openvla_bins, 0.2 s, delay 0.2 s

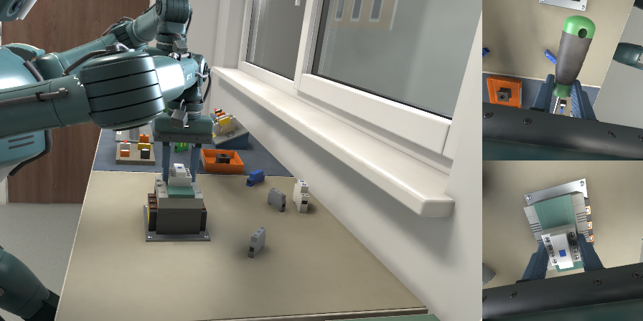R -124 29 855, -12 95 29, -96 -4 -26, 43. L -175 -136 998, -13 95 30, -98 -7 -19, 26. Base. Camera 402, 12 -95 -29

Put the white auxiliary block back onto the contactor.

127 133 129 128 128 128 76 128 128 128 128 128 128 2 128 128 128
